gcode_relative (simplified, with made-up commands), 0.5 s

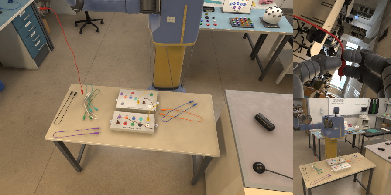R 620 -756 791, 85 49 -21, 4 33 94, 1, tips 0 -13 159, 15 10 160, -15 13 161. Base. Camera 1591 -227 1249, -64 -1 -77, -1 100 0

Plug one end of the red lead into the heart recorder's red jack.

G91 G1 X0.0 Y0.0 Z0.0 A0.0 B0.0 C0.0 S0.0
